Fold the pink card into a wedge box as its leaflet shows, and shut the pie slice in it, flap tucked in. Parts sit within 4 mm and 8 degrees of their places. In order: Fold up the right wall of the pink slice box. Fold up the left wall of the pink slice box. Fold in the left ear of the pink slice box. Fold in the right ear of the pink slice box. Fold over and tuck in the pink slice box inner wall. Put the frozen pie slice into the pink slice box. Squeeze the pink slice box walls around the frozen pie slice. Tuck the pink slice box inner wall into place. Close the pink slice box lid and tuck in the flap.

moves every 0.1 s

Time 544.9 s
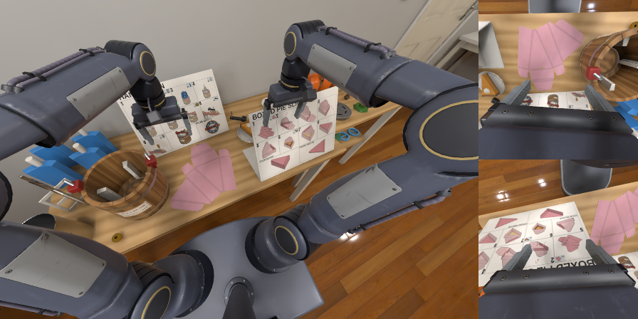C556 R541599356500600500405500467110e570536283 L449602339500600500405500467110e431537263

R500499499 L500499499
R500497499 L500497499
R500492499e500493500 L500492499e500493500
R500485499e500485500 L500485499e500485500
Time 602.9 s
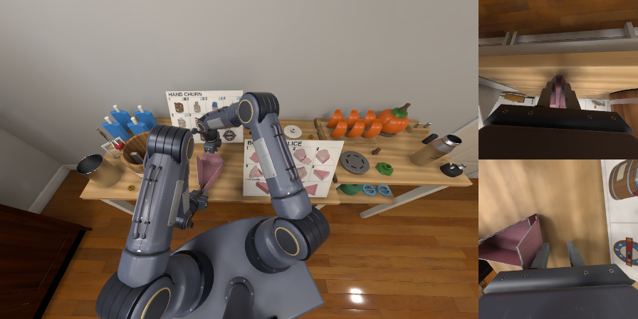C556 R471682381500600500522500598036e518576340 L459693331517567572403500522024e463580314

R497486486
R497494483
R497500483e500497497
R497504486
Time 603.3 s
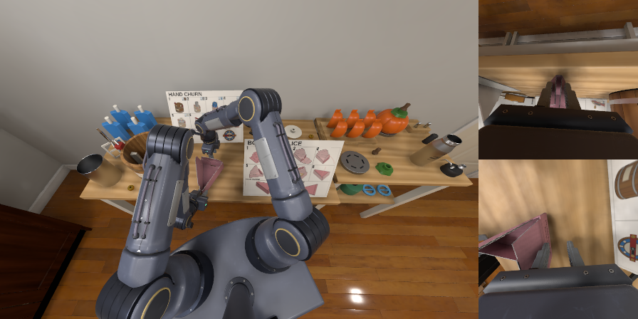C556 R470679376500600501522499598034e518571338 L459692331516568572403500522024e463580314

R497507487
R497508488
R498510488
R498510489
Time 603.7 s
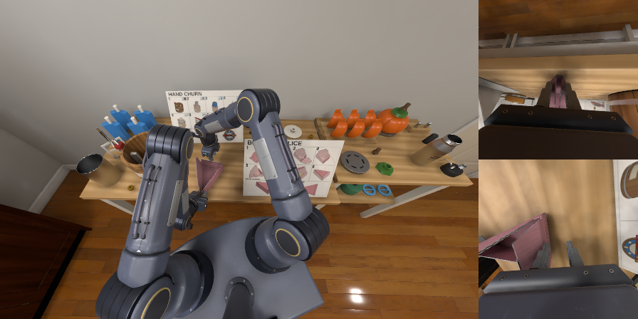C556 R469682374500600502522498597033e517571337 L459693330516569571403500522025e463580314

R498510490
R497509490
R497511486499500500500
R495514481500500500500
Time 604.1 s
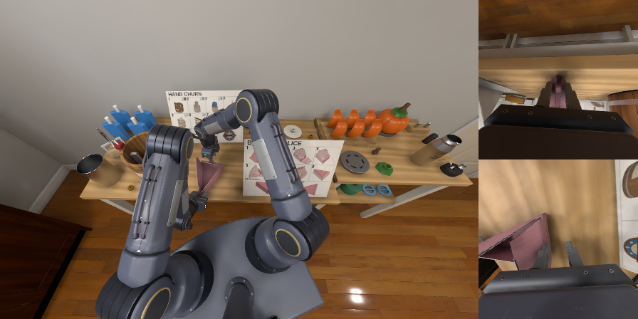C556 R469683373500600503522497597032e516571337 L459693330516569571402500522025e462580314

R495521478501500499500
R495526478501499499500e476505492
R499532478501499498500e471508490
R500500500500500500500e500500500 L500500500500500500500
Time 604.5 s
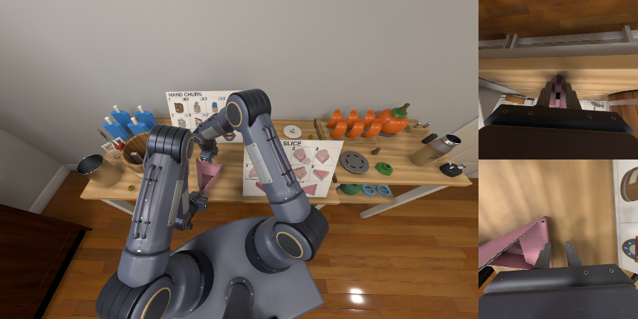C556 R467684373500600510522491597030e510569334 L459693330516569571402500522026e462581315

R500498500499500500500
L500500501
R498499501500500501494
hold
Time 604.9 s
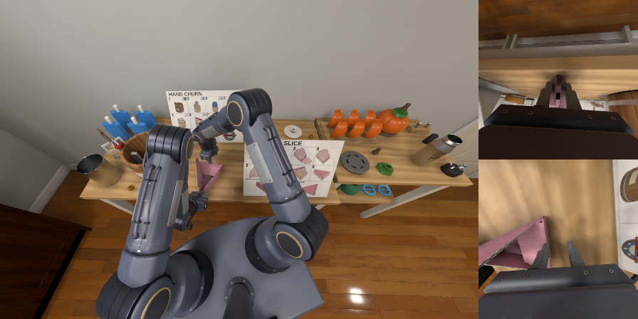C556 R467684373500600509522491597036e511569333 L459693329516569571402500522026e463580314

hold
R500499498
hold
hold
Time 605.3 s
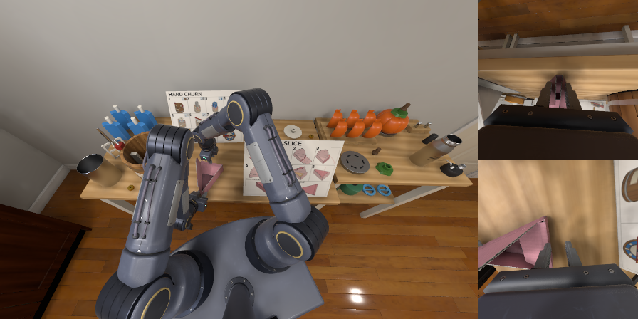C556 R467684372500600508522492597029e511569333 L459693329516569571402500522026e463580314

R501493499498500499507
R502488495496500499500e508498503
R501491486496500500500e507496501
R500498478496500500500e503496499 L500501500
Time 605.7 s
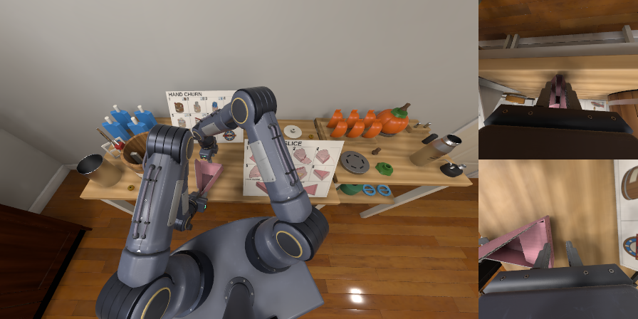C556 R468680371500600505523495597032e513568333 L459693328516569570403500522026e463580314

R498507478e496500498
R497514481e490506499
R497519484e488509500
R497519484497499500500e487509500
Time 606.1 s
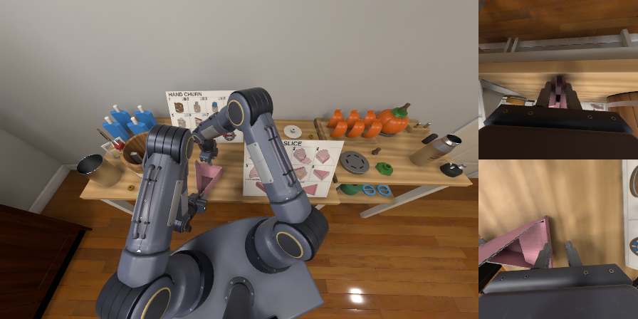C556 R468684369500600505524495597030e511568333 L458693326516571569403500522027e462580314

R497519483498499500500e483507496
R497522482499499499500e479508493
R497529481500499499500e476511492
R499500500500500500500e500500500 L500500500500500500500
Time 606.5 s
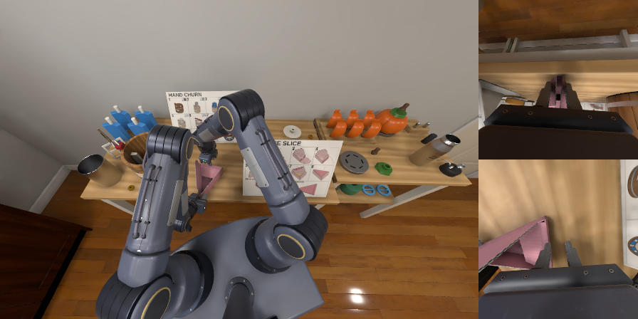C556 R467684370501600509523491597029e505568330 L458694327515571569402500522027e462581315

hold
R500500500499500500500
Re503502504 L500500502
R499501500501500500495
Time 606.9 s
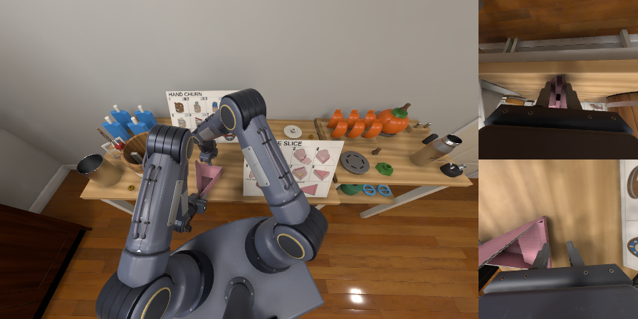C556 R468684370501600508524492597035e507568330 L458694326516571569402500522027e463580314

R500501497
R500500497
R503498498500500500505
R506495499500501500500
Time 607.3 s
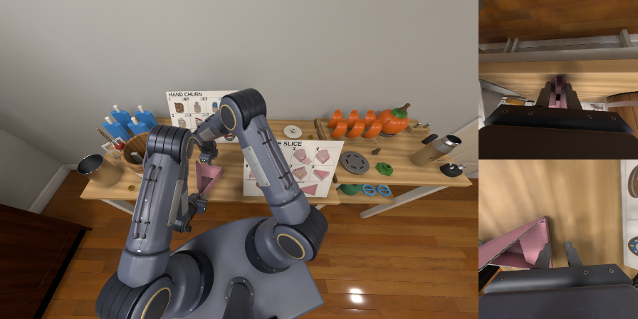C556 R468684369501600508524492597029e507568329 L459694327516571569403500522027e463580314

R505495499494500501500
R503496499487499503500
R501499498482499504500
R501500497481499504500
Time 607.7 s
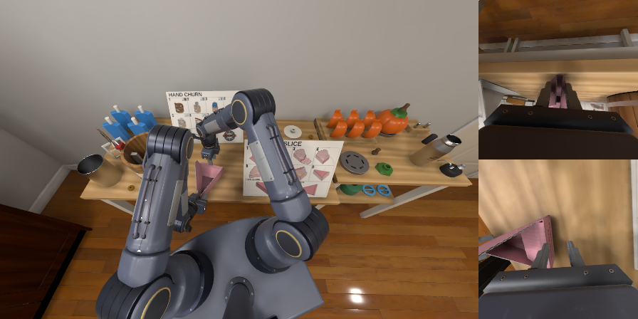C556 R469683369497599490525510596036e513571335 L459694326516571569403500522027e462580314

R500500496487499503500
hold
R499499498
R500500499500499500500
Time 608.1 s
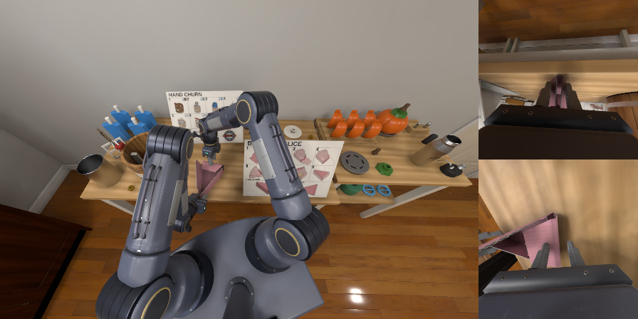C556 R469683368495598482524519595036e516574339 L458694327516571569402500522027e463581314

hold
hold
hold
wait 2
R501500499
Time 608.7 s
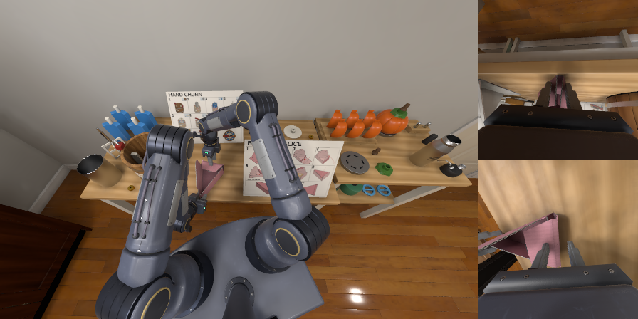C556 R469683368495598482523519595036e516574339 L458694327516571569402500522027e463581314

hold
hold
hold
R499501495493500501500
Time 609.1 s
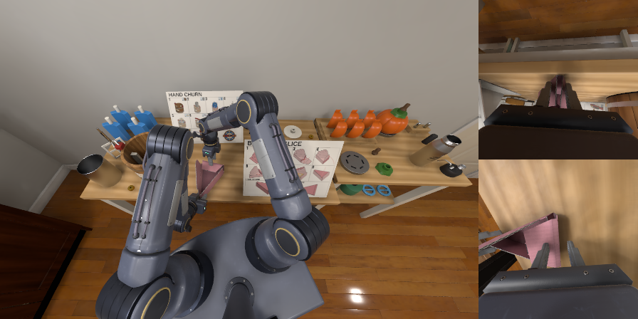C556 R469683368495598481523520595036e516574339 L458694327516571569402500522027e463581314

R497503491486500503500
R496503487487500503500
R496501485494500502500
R496500485
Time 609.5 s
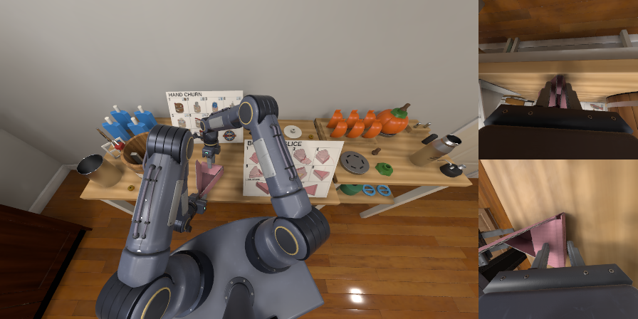C556 R467684363492594467522534591036e518579343 L458694326516571569402500522027e462581314

R497502488501501500500
R498507492507501498500
R500512496514500496500
R500514498519499495500
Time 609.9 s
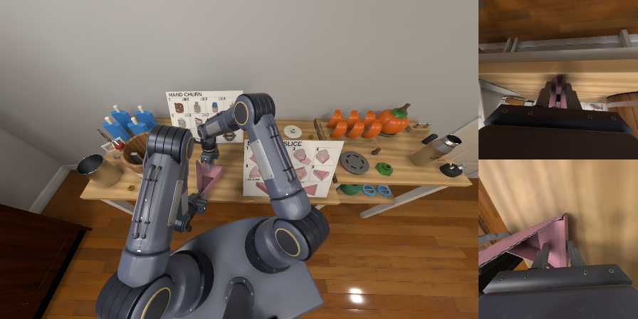C556 R467688361495598480524521595036e515576339 L458694327516571569402500522027e462581314

R500513500519500496500
R500507501512500498500
hold
R501500500501500500497
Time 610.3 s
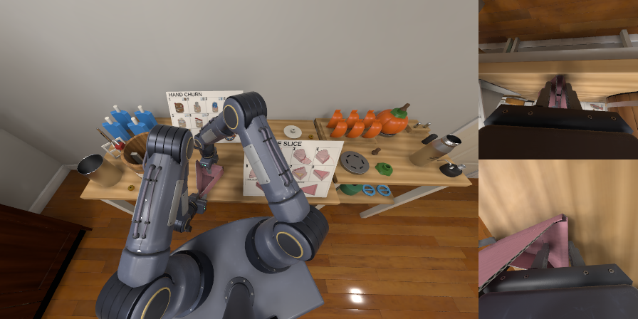C556 R467691361498600494524507597037e508572334 L458694327516571569402500522027e463581314

R501500499500500500496
R500500499500500500509
hold
R500499499
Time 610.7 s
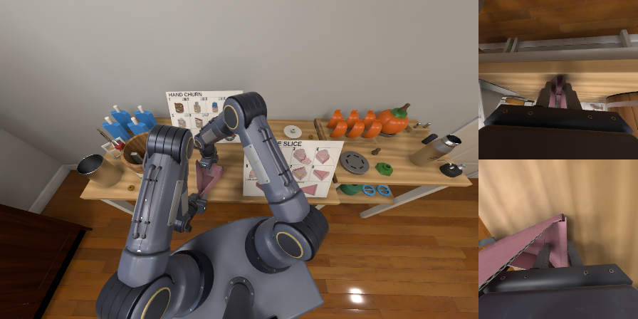C556 R467691361498600494524507597033e508572334 L458694327516571569402500522027e463581314

hold
hold
hold
hold
R500506499508500498500
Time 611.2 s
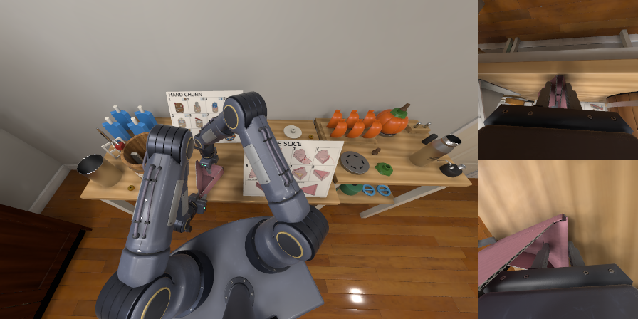C556 R467691361498600494524506597036e508572334 L458694327516571569402500522027e462581314

R500511500515500496497e466496474
R501507504518500495497e460496466
R503500510516500496508e468497469
R503497508510500498500
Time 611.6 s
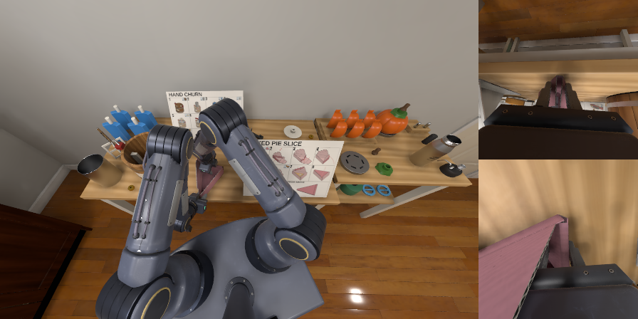C556 R467693363504599516524483596036e495570322 L459694327516571569402500522026e463580314

hold
hold
R501500501501500499490
hold
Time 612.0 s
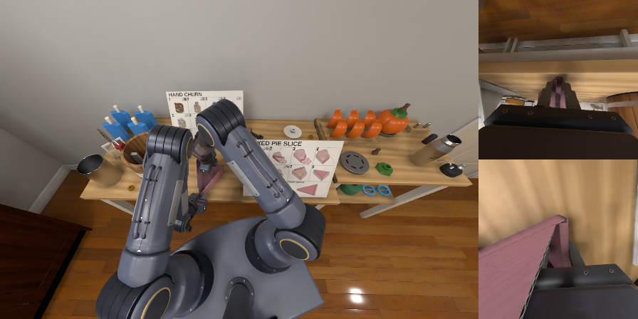C556 R468693364504598517524482595036e494570321 L458694327516571569402500522024e463581314

hold
hold
R500500500501500500490
R500501499502499500490
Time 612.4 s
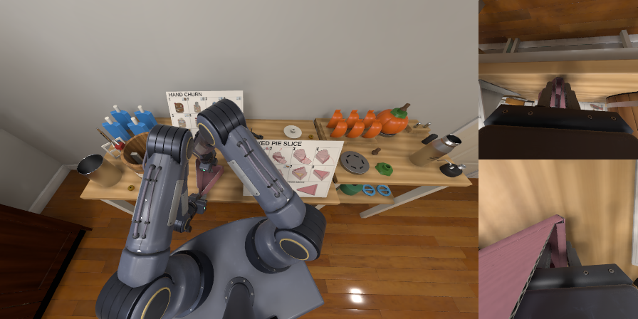C556 R468693364504598517525482595026e494570321 L458694326516571568402500522023e462581314

R500501498502499500490
R500501497501500499490
R500501496501500499500
R500501496
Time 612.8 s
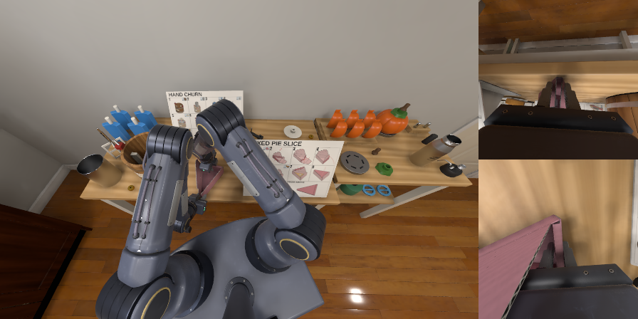C556 R468693365505598518524481595017e494570321 L458694326515572568402500522024e463580314

R500501496
R500499499500500500497 L500499499500500500500
hold
hold
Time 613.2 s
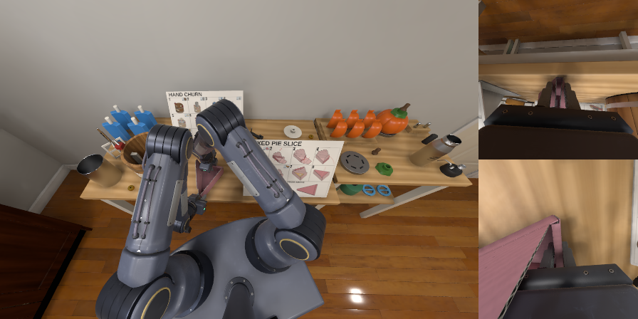C556 R468693365505598518524481595015e494570321 L458694326515572568402500522023e462580314

hold
hold
hold
hold
R501501497 L501499502501500500500e496501500
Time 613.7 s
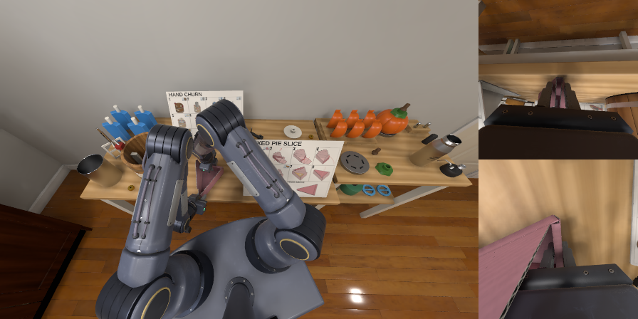C556 R468693365505598518524481595015e494570321 L458694326515572568402500522023e462580314

R500502496 L502499503502500500500e492499502
R500504497499499500500e495504498
R500507497497499501500
R500509497491499502500
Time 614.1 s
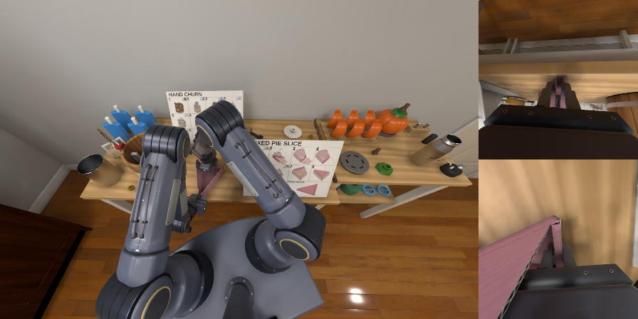C556 R468694365503599516524484596016e493571321 L458694326515571569402500522024e460580315

R500508496486500503500
R500507497488500503500
R500505498494500502500
R500503498
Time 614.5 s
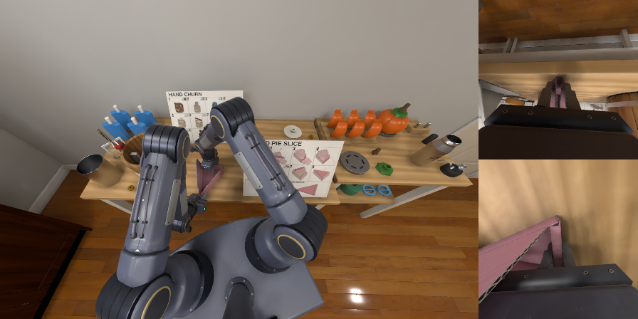C556 R468697364500600502524498597014e500574330 L458694326515571569402500522024e460580314

hold
hold
R502500500500501500500 L499499501500502500500
R503500501500503500500 L498499503500504500500
R505500502500506500500 L497499505500506500500
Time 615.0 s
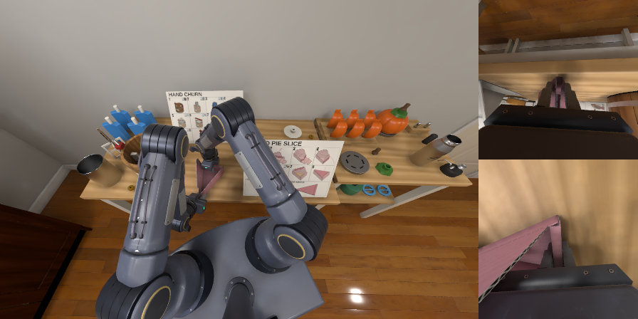C556 R468697364500600502525498597014e500575330 L458694327517571568403500524024e459580314

R506499502500508500500 L496500506500507500500
R507499502500509500500 L495500507501509500500
R507499503500509500500 L495499507501509500500
R506499503501508500500 L495499506500508500500
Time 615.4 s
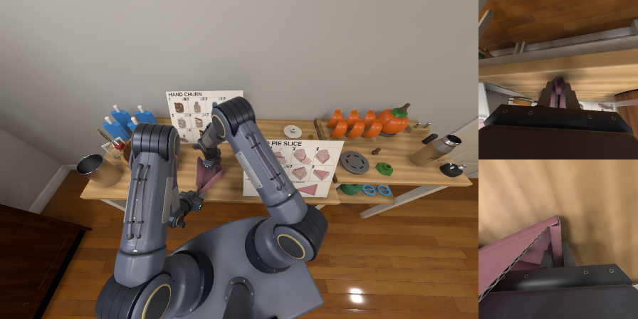C556 R471697366500600501538499593014e501574330 L456694330525571566407500536024e454579314

R505499503501507500500 L496499505500507500500
R504499503500504500500
R503499503
hold
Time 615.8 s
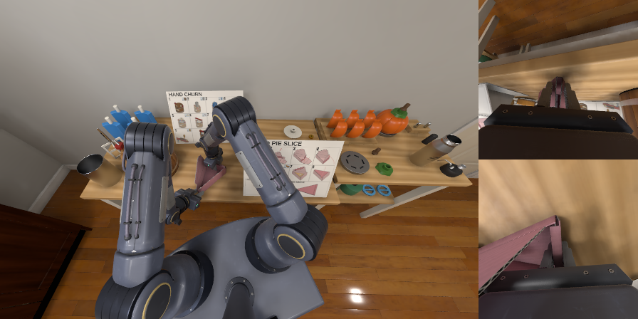C556 R472697367500600501544499590014e501574331 L455694331530571564409500542024e451578314

hold
hold
R501498500500500500508
R501497501500500500524
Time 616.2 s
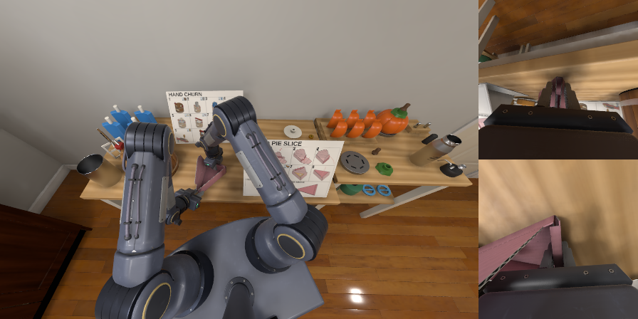C556 R473696368500600501544499590014e502574331 L455694331529571564409500542024e451578314

hold
hold
R501499499
hold
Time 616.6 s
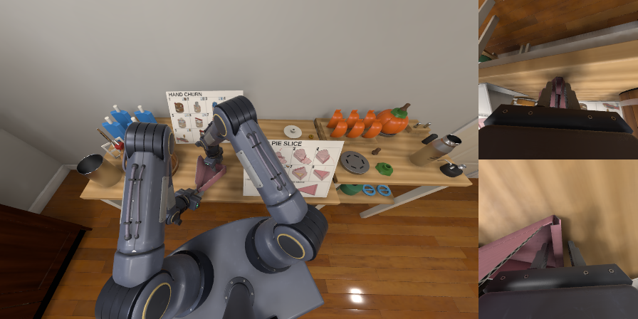C556 R473696368500600501544499590038e502574331 L455694331529571564409500542024e451578314

hold
R500498499
R500489499
R501478500501500500504
R502463503501498500500
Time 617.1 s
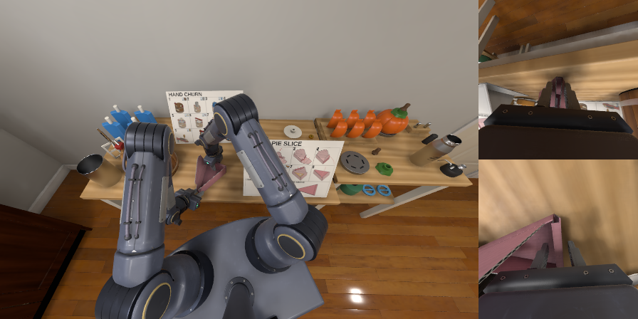C556 R473692368500600502544498590038e503571329 L455694331529571564409500542024e451578314

R503453505500495501507
R506458509500489502500
R509469513500484502509
R512480516500481502500
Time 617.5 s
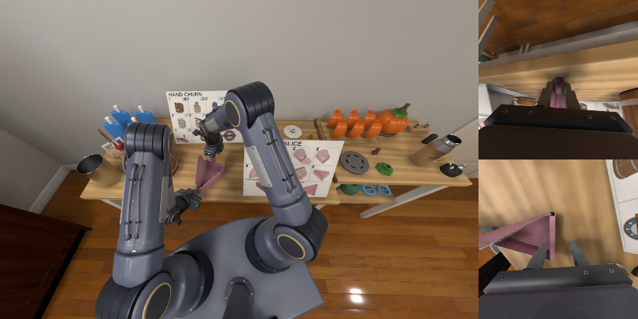C556 R475676372498600502530499595048e511562327 L455694331529571564409500542023e451578314

R514485517500480503503
R516489517500480503500e528500514
R518492516500481503503e528502514
R519494516500482503500
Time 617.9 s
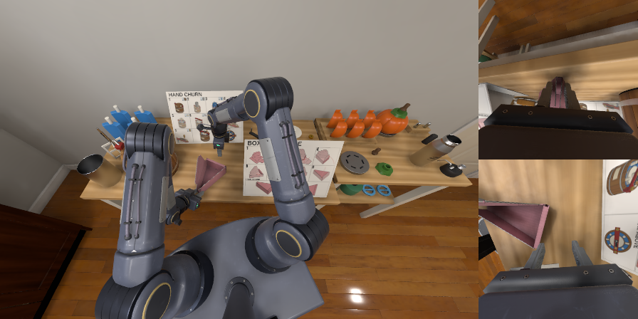C556 R481671379494600501502499600054e522561332 L455694331529571564409500542023e451578314

R519494516500481503503
R519494516500481503500
R520494516499481503503
R520495515499481503500
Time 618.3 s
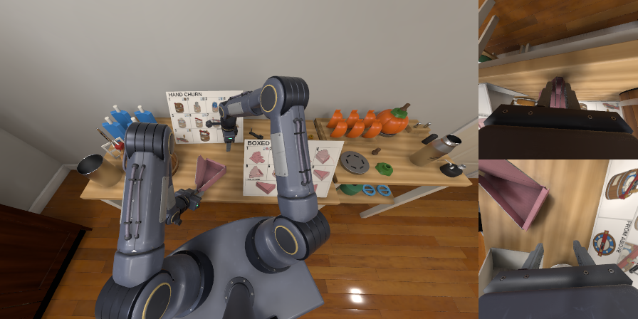C556 R489669386489599498475499597060e532563336 L455694331529571564409500541023e451578314

R520495515499481502500
R520496513499481502500
R520496511499481502505
R521497510498481502500
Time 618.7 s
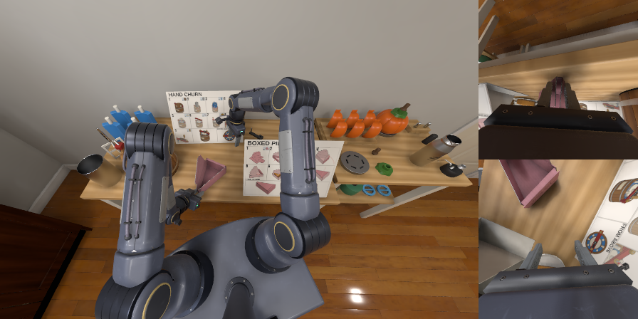C556 R498667392487599493450500586065e540566339 L455694331529571564409500541023e451578314

R521497509498481502503
R521497508498481502500
R520496508498481502503
R521497508498481502500
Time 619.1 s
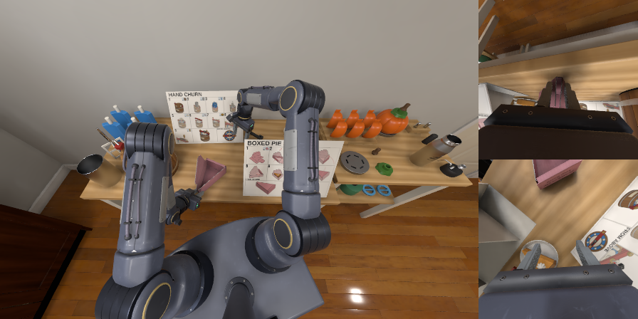C556 R507666396487598486428500569071e546571342 L455694331529571564409500541023e451578314

R521498508498481502500
R522497508498481502500
R523497507498481501503
R524498506498481501500
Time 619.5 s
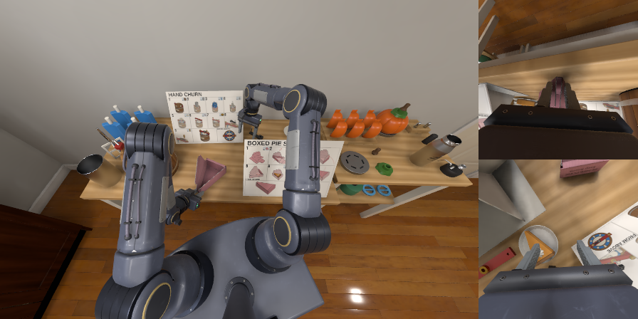C556 R516665400489597480412500547074e550575345 L455694331529571564409500541023e451578314

R526499506497480501500
R528499506497481501500
R528500505498481500500
R530500504498481500500
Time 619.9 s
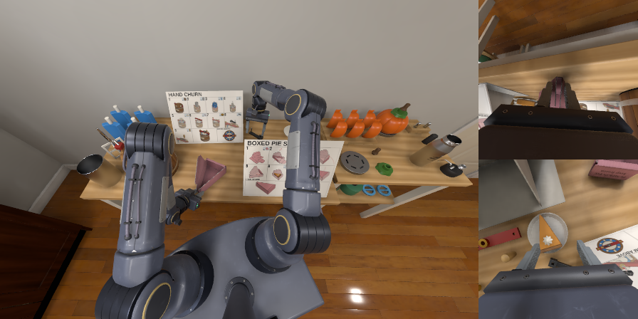C556 R527665402494596474402500521074e553581347 L455694331529571564409500541023e451578314

R527500503497482500500
R518500502498488500500
R506499500
hold
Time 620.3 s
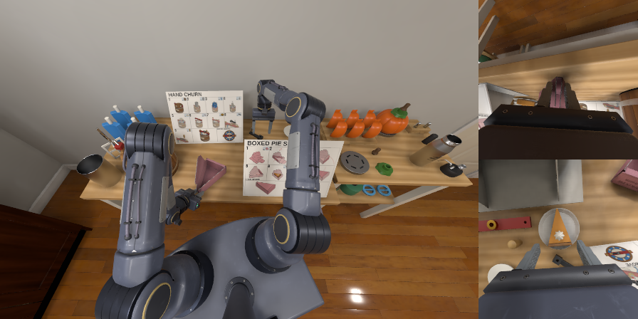C556 R535665404499596471400500503074e554584348 L455694331529571564409500541023e451578314

hold
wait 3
R498499499
hold
R499499498
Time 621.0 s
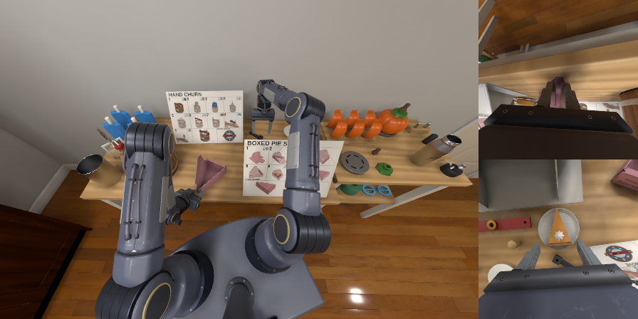C556 R535665404499596471400500503074e554584348 L455694331529571564409500541023e451578314

hold
hold
R499509496499500500500
R499520493497500500500
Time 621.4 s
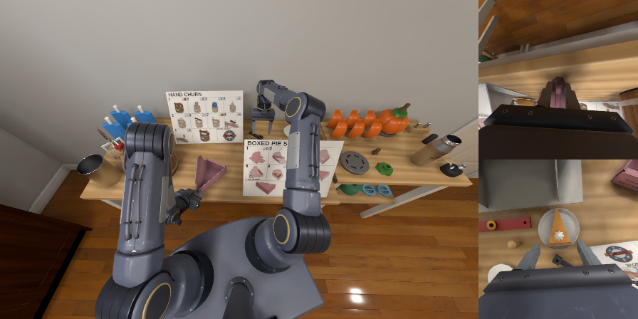C556 R535666403499596470400500503074e554584349 L455694331529571564409500541023e451578314

R499532489496500500500e503521508
R500536488495500500497e501524508
R500536487495499500500e499524507
R499532488495499500500
